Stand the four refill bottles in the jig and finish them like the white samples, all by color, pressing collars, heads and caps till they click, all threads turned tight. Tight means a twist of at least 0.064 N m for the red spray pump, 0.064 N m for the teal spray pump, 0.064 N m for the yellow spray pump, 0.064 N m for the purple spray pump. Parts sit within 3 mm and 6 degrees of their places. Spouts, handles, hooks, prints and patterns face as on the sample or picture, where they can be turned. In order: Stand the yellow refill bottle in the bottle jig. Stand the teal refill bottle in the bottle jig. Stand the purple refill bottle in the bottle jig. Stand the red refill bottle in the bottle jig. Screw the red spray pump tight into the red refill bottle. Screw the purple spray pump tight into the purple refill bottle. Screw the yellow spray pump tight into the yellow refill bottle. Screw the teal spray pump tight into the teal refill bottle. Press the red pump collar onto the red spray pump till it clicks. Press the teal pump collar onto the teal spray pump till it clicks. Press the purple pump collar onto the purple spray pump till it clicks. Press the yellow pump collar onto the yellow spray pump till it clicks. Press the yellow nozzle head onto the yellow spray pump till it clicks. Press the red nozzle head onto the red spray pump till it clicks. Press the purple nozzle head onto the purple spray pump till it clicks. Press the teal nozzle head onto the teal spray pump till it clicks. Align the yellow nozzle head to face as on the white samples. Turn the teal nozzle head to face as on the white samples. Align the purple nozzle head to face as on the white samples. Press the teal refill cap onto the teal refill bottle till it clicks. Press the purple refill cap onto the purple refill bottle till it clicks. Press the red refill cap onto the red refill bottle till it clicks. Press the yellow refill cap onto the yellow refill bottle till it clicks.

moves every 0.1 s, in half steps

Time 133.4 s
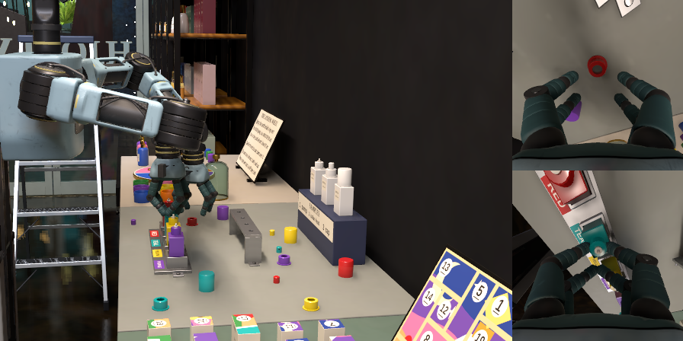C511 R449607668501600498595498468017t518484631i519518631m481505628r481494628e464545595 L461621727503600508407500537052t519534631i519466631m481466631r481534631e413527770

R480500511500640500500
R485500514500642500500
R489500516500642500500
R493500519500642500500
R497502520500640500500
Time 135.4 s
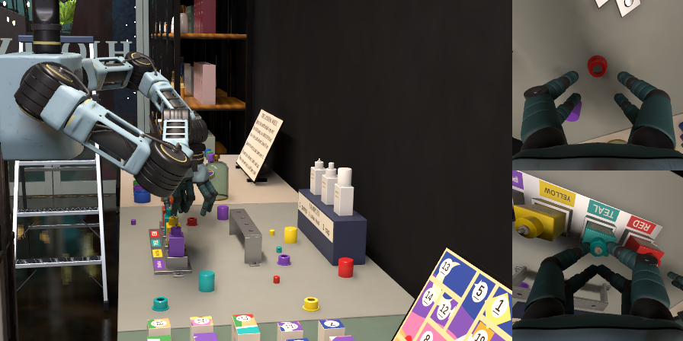C511 R455608674501600502452499588017t518484631i519517631m481505628r481494628e455568598 L461621727503600508407500537052t519534631i519466631m481466631r481534631e413527770

hold
hold
R498500500500502500500t500506498i500490497m500496498r500504498
R498500500500498500500t500499500i500499500m500499500r500499500
R493500503502468500500t500498500i500502500m500502500r500498500
R491500506502430500500t500496500i500504500m500504500r500496500
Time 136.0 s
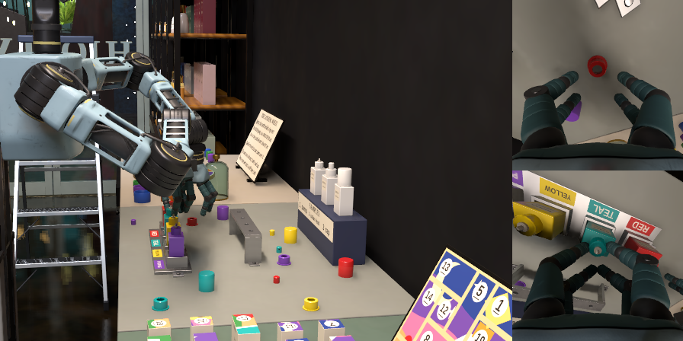C511 R454608675501600503444498583021t518482631i519519631m481507628r481492628e455568598 L461621727503600508407500537052t519534631i519466631m481466631r481534631e413527770

R486498508500398500500t500491500i500510500m500514502r500488502
R484498509500380500500t500491500m500516503r500486503
R481498507500370500500t500494500i500504500m500514502r500487502
R479498504500368500500t500499500m500509502
R478498498500366500500m500505501r500495501
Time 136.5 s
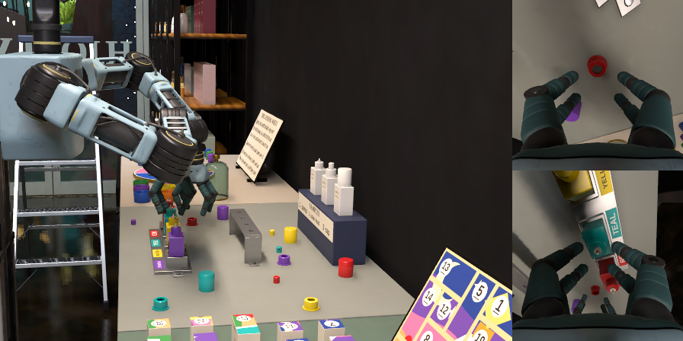C511 R451608677498600502400498503037t518473631i519526631m481524631r481477630e458561600 L461621727503600508407500537052t519534630i519466631m481466631r481534631e413527770

R479498494500370500500
R481498491500384500500m500502500
R485498491502404500500r500499500
R491498494502440500500r500499500
R495498495500472500500
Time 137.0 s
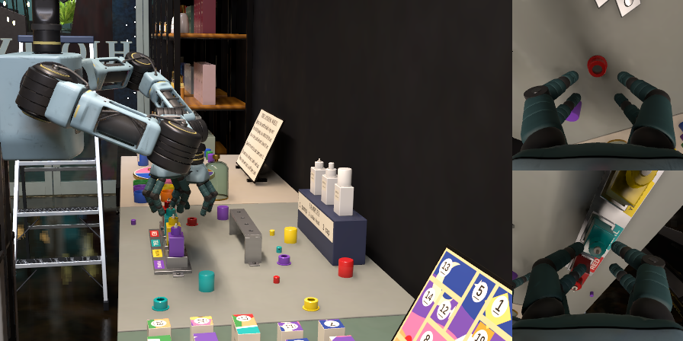C511 R448608676497600501424499435036t518474631i519526631m481526631r481475631e461557600 L461621727503600508407500537052t519534631i519466631m481466631r481534631e413527770

R498498498500492500500
R498500498
hold
Rt500506500i500493500m500494500r500506500
R498498498500502500500t500512500i500487500m500488500r500512500
R498498500t500512500i500487500m500488500r500512500
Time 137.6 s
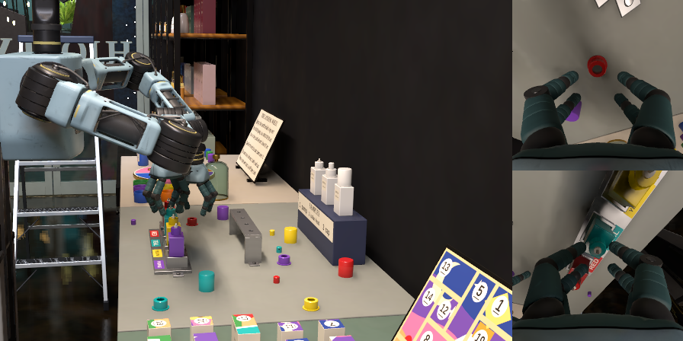C511 R448608676497600501425498434025t518479631i519521631m481521631r481479631e461556600 L461621727503600508407500537052t519534630i519466631m481466631r481534631e413527770

R498498500500502500500t500504500i500497500m500497500r500503500
R498500500t500506497i500490495m500492496r500508496
Rt500514493i500477489m500482491r500518491
R498500500500506500500t500520489i500468482m500472484r500528484
R504498501500536500500t500519491m500479488r500521488
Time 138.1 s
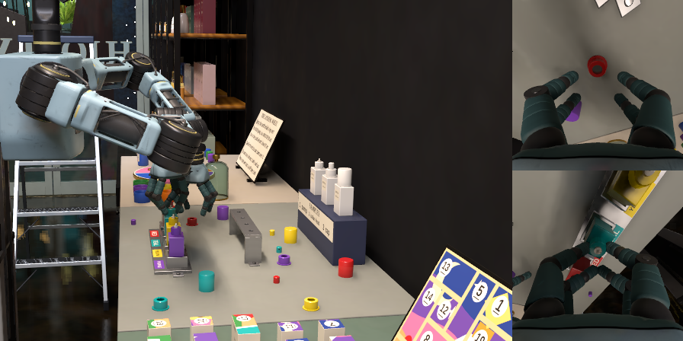C511 R448608676497600500424498435016t518484630i519517631m481506626r481495626e461556600 L461621727503600508407500537052t519534631i519466631m481466631r481534631e413527770

R508500503500570500500t500520491i500468483m500482490r500518490
R511500504500592500500
R512500502500594500500
R510500500500578500500
R508500499500560498500
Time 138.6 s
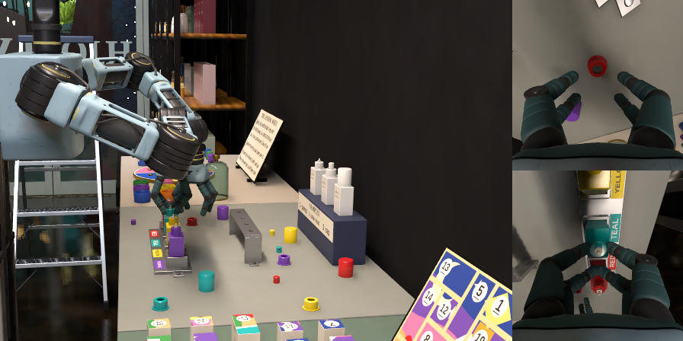C511 R450608677497600502401498489016t518485630i519517631m481505627r481495627e459560600 L461621727503600508407500537052t519534631i519466631m481466631r481534631e413527770

R506500499500548498500
R504500499500544498500
R505500497500542500500
R505500497500542500500
R505500497500542500500
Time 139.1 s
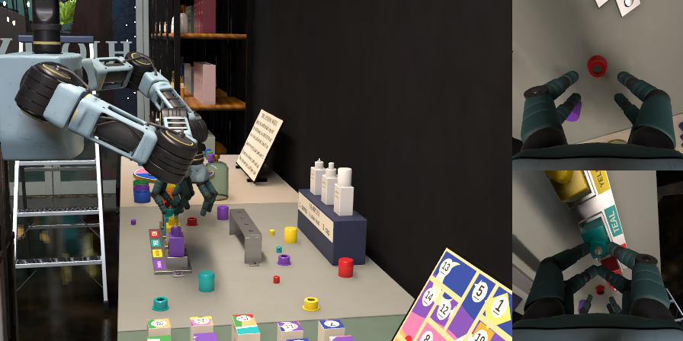C511 R452608677499600502403498525016t518485630i519517631m481505627r481495627e458562600 L461621727503600508407500537052t519534631i519466631m481466631r481534631e413527770

R503500496500540500500
R503500496500536500500
R503500496500532500500
hold
R498500498500510498500
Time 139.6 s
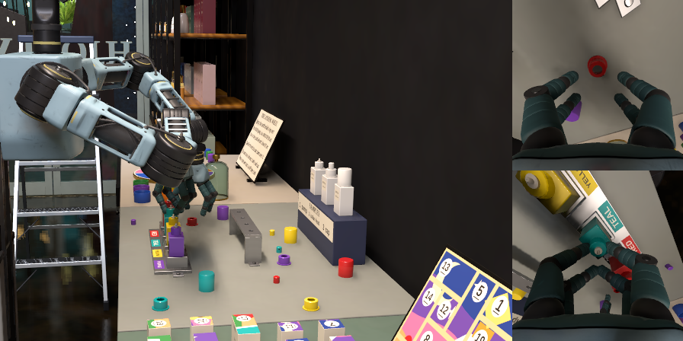C511 R453608677499600502413498549016t518485630i519517631m481505627r481495627e457563600 L461621727503600508407500537052t519534631i519466631m481466631r481534631e413527770

hold
hold
R498500498500500500500
hold
Rt501519492i500468482
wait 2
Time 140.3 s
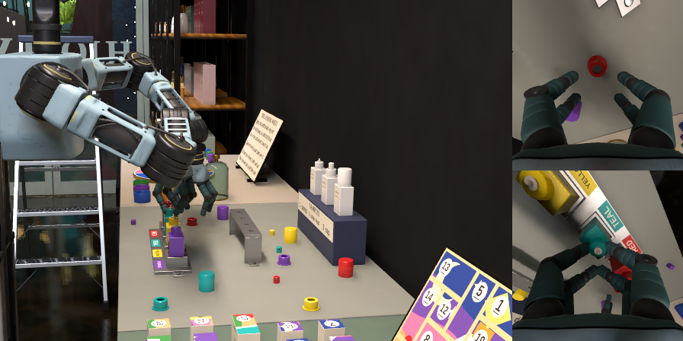C511 R453608677499600502413499549016t518484630i519516631m481505627r481495627e457563600 L461621727503600508407500537052t519534631i519466631m481466631r481534631e413527770

R500500498500514500500
R502500498500526500500
R500500498500524500500
hold
hold
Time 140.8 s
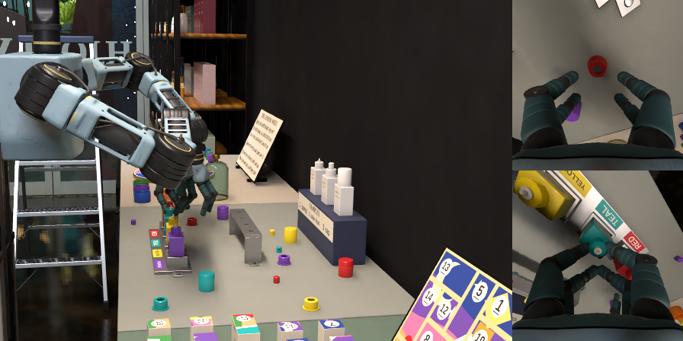C511 R453608676500600502419499559016t518484630i519516631m481505627r481495627e457564600 L461621727503600508407500537052t519534631i519466631m481466631r481534631e413527770

R498500500
hold
R498500500502502500500t501515494i499475488m500486493r500513493 L498500498t500495501i500505500m500505500r500495500
R498500500502504500500t500505498i500491497m500495498r500505498 L498506498
R498496500t500499500i500501500m500501500r500499500 L498514498t500495500i500505500m500505500r500495500
R498486500500504500500t500497500i500503500m500503500r500497500 L498522500t500495500i500505500m500505500r500495500
R498472500498502500500t500496500i500505500m500505500r500495500 L498526500t500495500i500505500m500505500r500494500
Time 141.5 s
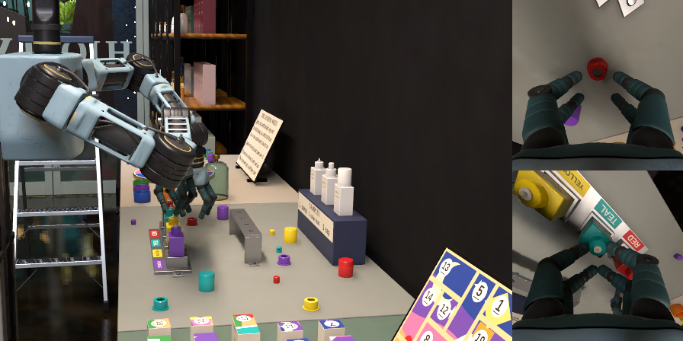C511 R453607677499600502421498561022t518481630i519519631m481508627r481492627e457564600 L461624727503600508407500537040t519528631i519472631m481472631r481528631e414528770

R498462498t500487500i500513499m500517502r500483502e513474506 L498522500t500495500i500505500m500505500r500494500
R498462498t501487500i500511500m500518503r500482503e517464505 L498516498t500495500i500505500m500505500r500494500e502516498
R498474498498500500500t501493500i500507500m500516503r500484503e515468505 L498510498t500495500i500505500m500505500r500494500e498518502
R498486498r500490502 L498506498t500495500i500505500m500505500r500494500e498516502
R498496498498500500500m500505501 Lt500495500i500505500m500505500r500494500e498510502
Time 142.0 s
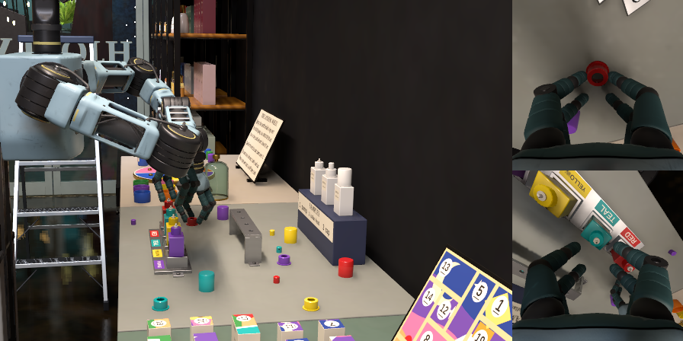C511 R453601677500600501421499561043t519470631i519529631m481527631r481473631e460558601 L461627727503600508407500537025t519520631i519479631m481479631r481520631e414531769

Rm500503501 L498500498t500495500i500505500m500505500r500494500
Rr500498500 Lt500500499i500500499m500505500r500494500
Lt500501499i500500499m500505500r500494499
Rm500501500 Lm500505500r500494499
Lm500505500r500495500
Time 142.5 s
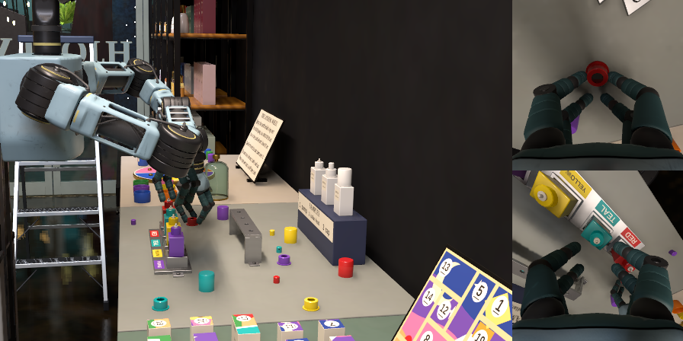C511 R454601677500600500421500561043t519470631i519529631m481529631r481471631e460558601 L461627727503600508407500537026t519521631i519478631m481486631r481511631e414532770

Lt500501500i500499500m500505500r500495500
Lm500505500r500496500
Lm500505500r500495500
Lm500505500
Lm500505500
Lt500495499i500508498m500507497r500493497
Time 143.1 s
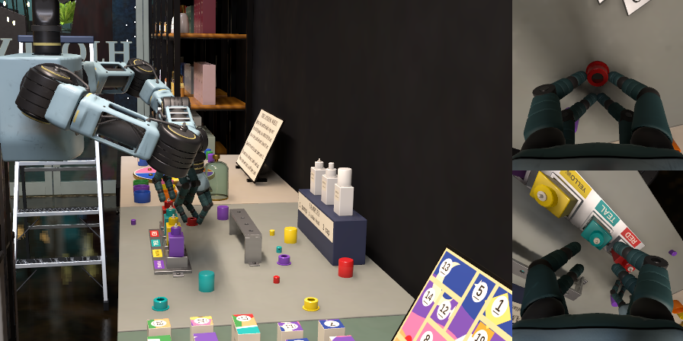C511 R453601677500600500421500561043t519470631i519529631m481530631r481470631e460558601 L461627727503600508407500537028t519521631i519478631m481492632r481506632e414532770

Lt500496500i500504500m500504499r500498499
Lt500499501i500501501
Lt500496499i500507498m500509496r500491496
R499496494t500496500i500505500m500505499r500495500 L498496498t500491496i500517494m500518491r500482491
R504480478500500498500m500505499e510474479 L496478497t500486494i500523490m500523486r500476486
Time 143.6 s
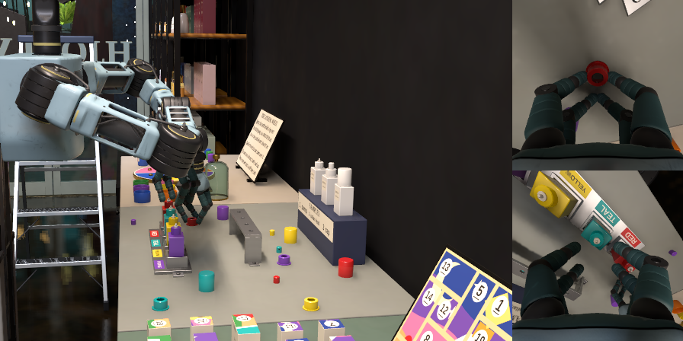C511 R453601677500600500421500561044t519469631i519530631m481530631r481470631e460558601 L461627727503600508407500537023t519519631i519480631m481494631r481505631e414532770

R510464457503500496500m500504500e516458454 L497454495i500521491m500522487
R520462422505500497500 L494424489500500498500i500522491m500523487
R525474393505500497500 L489406480
R530488375505500497500 L484400465500500498500
R529498369505500497500 L478404449
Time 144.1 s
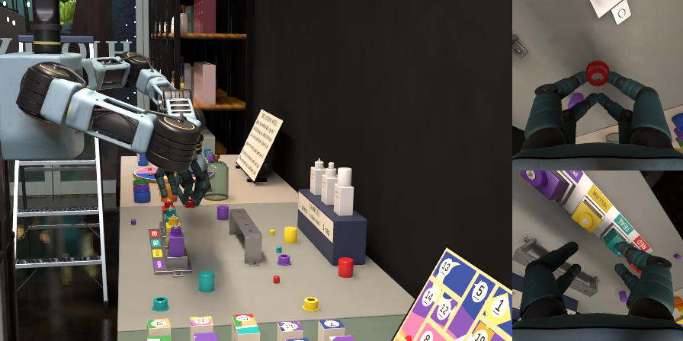C511 R458595660503600504421500561051t519466631i519534631m481535631r481466631e461552582 L460611724504600507407501538021t519518630i519481630m481495631r481505631e410526772

R525504368503500496500 L471418434
R523508368503500496500 L463432422498500500500
R519508367 L458446413
R514510366500500498500 L459458411
R507510367 L463474422
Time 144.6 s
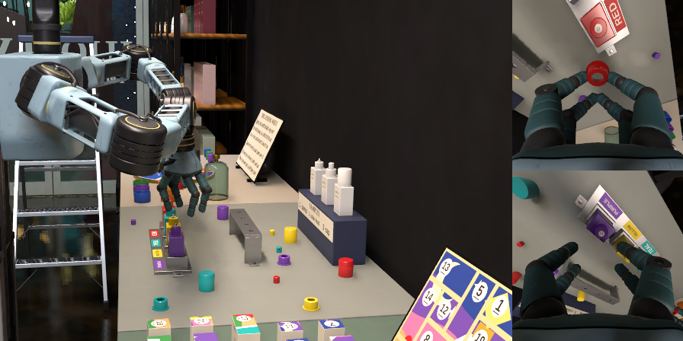C511 R464597631505600507421500561051t519466631i519534631m481535631r481466631e447548552 L453597708505600507407502538021t519518630i519481630m481495631r481505631e415520768

R503510367 L472486438
R499510368 L482494464500500500500
R495508369
R490510370
R486514372 L498500502
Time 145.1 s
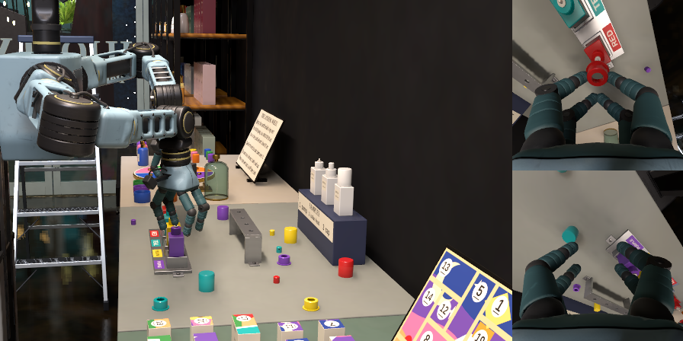C511 R464599602505600507420500561051t519466631i519534631m481535631r481466631e422536532 L449595699505600507407502538021t519518630i519481630m481495631r481505631e420519764

R483526375
R480540381
R482564397
R484584416
R489588445
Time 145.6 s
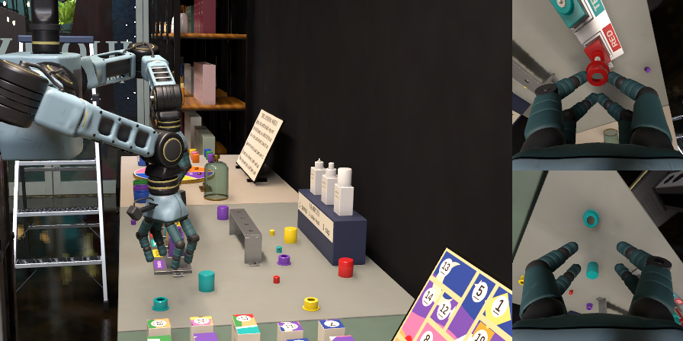C511 R460610577505600507421500561051t519466631i519534631m481535631r481466631e404524528 L449595699505600507407502538021t519518630i519481630m481495631r481505631e420519764

R493576470
R495548491
hold
hold
hold
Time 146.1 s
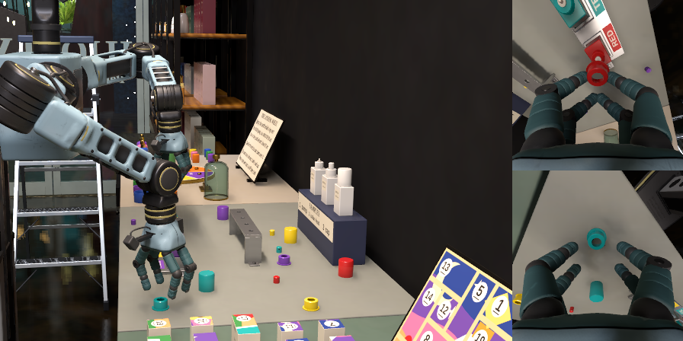C511 R460621573505600507421500561051t519466631i519534631m481535631r481466631e406526528 L449595699505600507407502538021t519518630i519481630m481495631r481505631e420519764

hold
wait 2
R500498502 L498500502
L497500504
hold
hold
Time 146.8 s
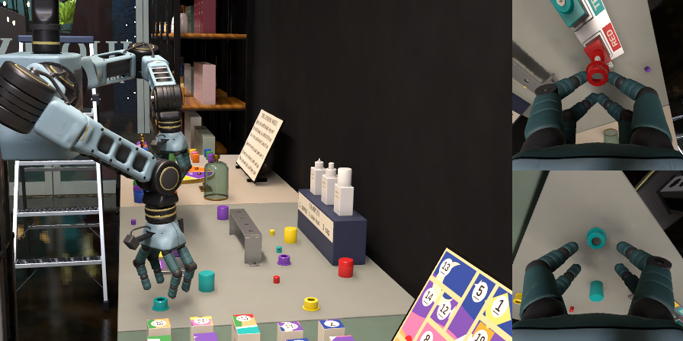C511 R460621573505600506421500561051t519466631i519534631m481535631r481466631e406526528 L449595700505600507407502538021t519518630i519481630m481495631r481505631e420519764

hold
L495510495t500485494i500526488m500526483r500474483
L494524489t500481492i500531484m500531479r500469479
L494536489m500531478r500468478
L495542493500500502500t500483493i500528486m500528481r500471481e516512489
L498542500t500489497i500519493m500520489r500479489
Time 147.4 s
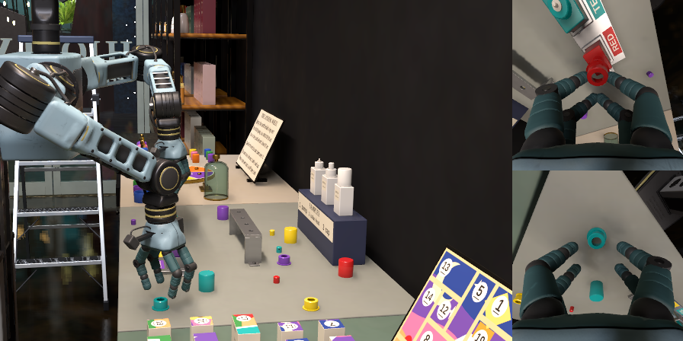C511 R460621573505600506421500561051t519466631i519534631m481535631r481466631e406526528 L449600698505600507407502538020t519518630i519481630m481495631r481504631e422521763

L498538502t500493498i500514495m500516492r500484492
L498528502
L496520501
hold
R498498502
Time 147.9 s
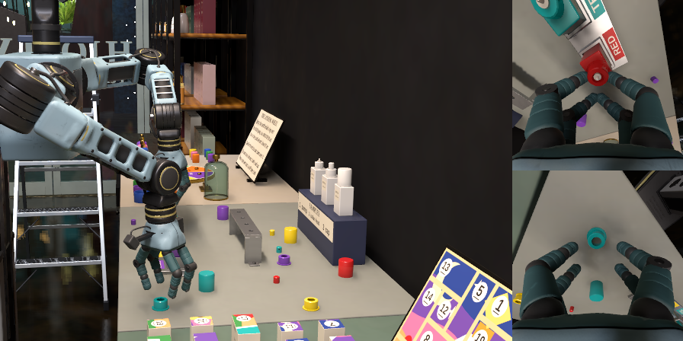C511 R460621573505600506421500561051t519466631i519534631m481535631r481466631e406526528 L449607698504600507407501537022t519519630i519481630m481494631r481505631e424524762

hold
hold
L498500502t500487495i500521491m500523487r500477486
L498504502t500484494i500525488m500527483r500473483
L500508502
L500510502
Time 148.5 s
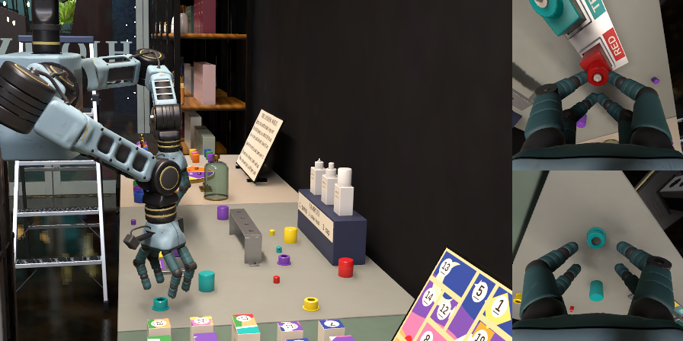C511 R460620573505600506421500561051t519466631i519534631m481535631r481466631e406526528 L449607698504600507407501537020t518518630i519482630m481495631r481505631e424524762

L499512504t500483493i500527487m500529481r500471481
L499514504t500479491i500532483m500533476r500467476
L499518504t500476488i500536478m500537470r500463470
L499520506t500473486i500540473m500540465r500460464
L499520504t500470483i500543469m500543459r500457459
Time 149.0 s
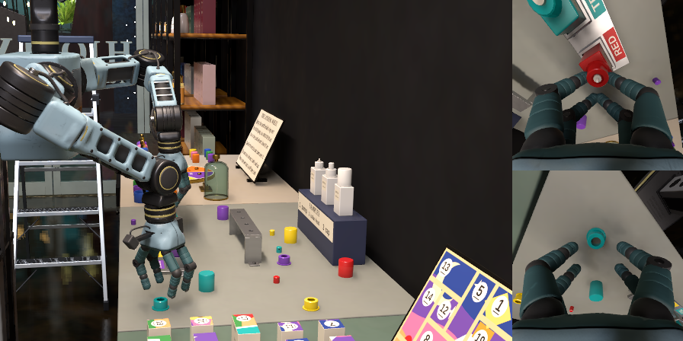C511 R460620573505600506421500561051t519466631i519534631m481535631r481466631e407526528 L449608698504600506407502538019t518517629i519482630m481495631r481504631e423525762

L499518504t500468481i500546464m500545454r500455453
hold
L498500502
hold
hold
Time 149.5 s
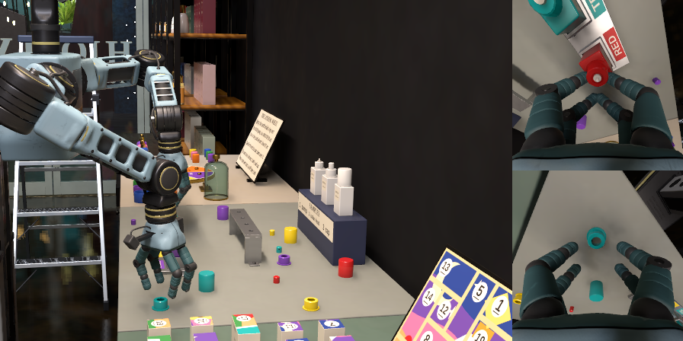C511 R460621573505600506421500561051t519466631i519534631m481535631r481466631e407526528 L449608698504600506407501537018t518517629i519482630m481495631r481504631e423525762

hold
hold
hold
R498474502
R498446502
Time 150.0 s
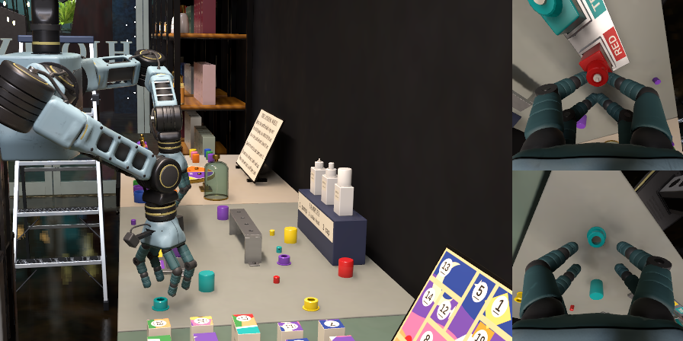C511 R460618573505600506421500561051t519466631i519534631m481535631r481466631e406526528 L449608698504600507407501537018t518517629i519482630m481495631r481504631e424525762

R498414502
R498396502
R498384502
R498380502
R498380502
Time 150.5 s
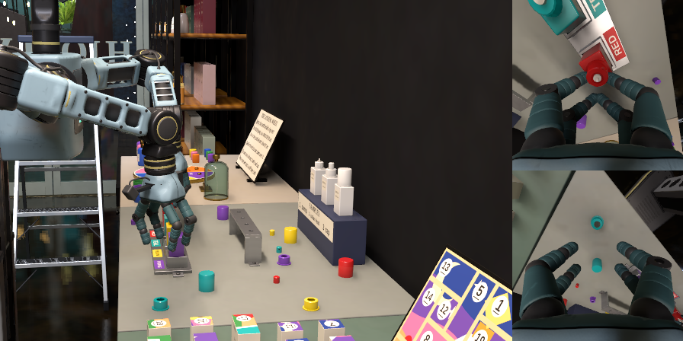C511 R460595573506600506421501561051t519466631i519534631m481535631r481466631e397519528 L449608698504600507407501537018t518517629i519482630m481495631r481504631e424525762

R498382502
R498400502e484502501
R498422502
R498452502
hold
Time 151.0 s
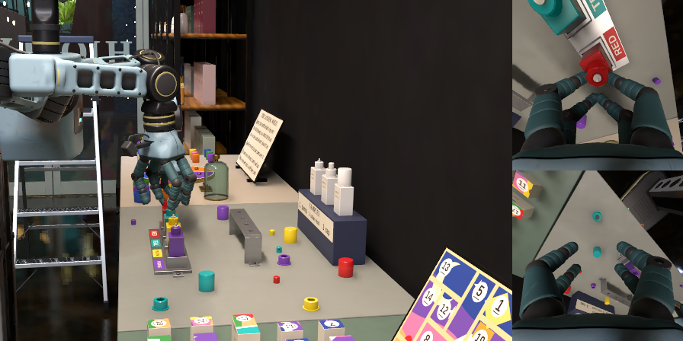C511 R460577573505600506421501561051t519466631i519534631m481535631r481466631e392518528 L449608698504600507407501537018t518517629i519482630m481495631r481504631e424525762

hold
hold
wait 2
R502498502498498500500
R507498505494494501500e523500498
R514496511487488502500e545496500
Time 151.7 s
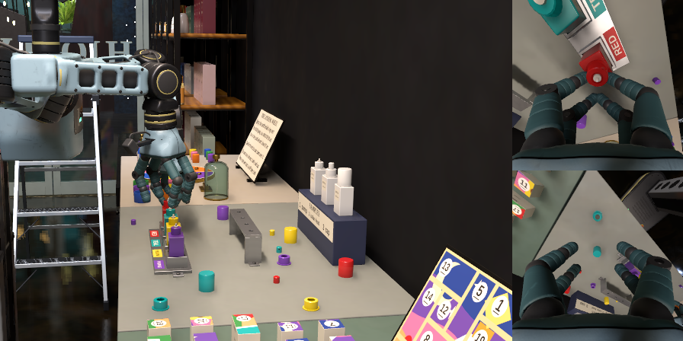C511 R460576573505600505420501560051t519466631i519534631m481535631r481466631e394518528 L449608698504600507407501537018t518517629i519482630m481495631r481504631e424525762

R519496518484484501500e559500500
R524496527484480501500e571512502
R527498533486480501500e577524503
R528502539490482500500e580540508
R528504539494486499500e570556508
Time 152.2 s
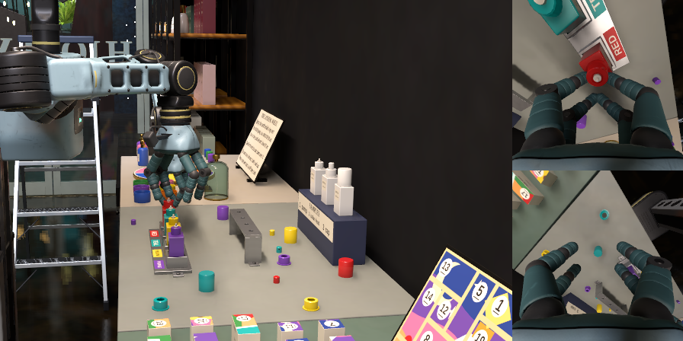C511 R466576579503600494412506548051t519466631i519534631m481535631r481466631e409521529 L449608698504600507407501537018t518517629i519482630m481495631r481504631e424525762

R524506535500492498500
R520508526504500499500e539580509 Le504502499
R512512512506508501500e523584508
R505516495508516501500e505588509
R500516480508522503500e489576506
